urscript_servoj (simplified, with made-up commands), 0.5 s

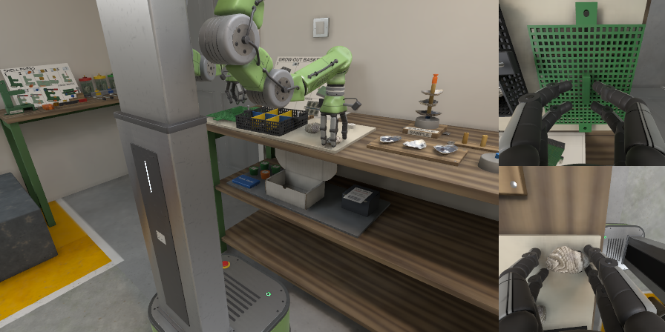R joints 4 -36 70 70 128 137 -59, 391 -223 836, -7 0 -100, -100 -4 7, 65, tips 19 -70 147, 18 11 156, -18 11 156, -18 -64 147. L joints 21 2 54 54 55 -141 -58, 514 363 890, 0 0 -100, 4 100 0, 30, tips 18 23 146, 18 -23 146, -18 -23 146, -18 23 147. Torso joints 721. Base. Camera -502 -716 1180, 65 65 -40, 69 -72 -6
right: servoj([0.0762, -0.6345, 1.2220, 1.2165, 2.2287, 2.3935, -1.0258])
right: rq_move(125)
right: set_thumb([0.019, -0.070, 0.147])
right: set_index([0.018, 0.011, 0.156])
right: set_middle([-0.018, 0.011, 0.156])
right: set_ring([-0.018, -0.064, 0.147])
left: servoj([0.3658, 0.0264, 0.9473, 0.9374, 0.9621, -2.4669, -1.0121])
left: rq_move(194)
left: set_thumb([0.018, 0.023, 0.146])
left: set_index([0.018, -0.023, 0.146])
left: set_middle([-0.018, -0.023, 0.146])
left: set_ring([-0.018, 0.023, 0.147])
set_torso([0.721])
set_base([0.000, 0.000, 0.0000])

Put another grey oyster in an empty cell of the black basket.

right: servoj([0.0757, -0.6280, 1.2181, 1.2142, 2.2317, 2.3898, -1.0229])
right: rq_move(131)
right: set_thumb([0.019, -0.065, 0.148])
right: set_middle([-0.018, 0.010, 0.156])
right: set_ring([-0.018, -0.061, 0.148])
